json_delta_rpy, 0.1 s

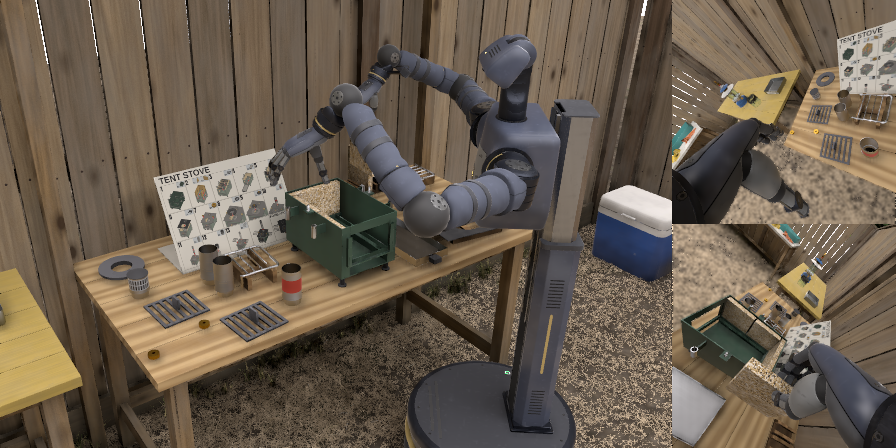R 437 -342 1095, 0 0 -100, 75 66 -1, 15, tips 16 32 124, 21 62 125, 4 61 125, -12 60 121, -27 59 110. L 566 273 1175, 0 0 -100, -100 0 0, 96, tips 15 12 123, 21 -106 124, 4 -106 125, -13 -107 122, -28 -104 102. Base. Camera 383 1766 1836, 6 -89 -46, -100 -7 1

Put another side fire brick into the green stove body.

{"right": {"position": {"x": -5.3, "y": 21.7, "z": 7.8}, "grip": 0.00}}
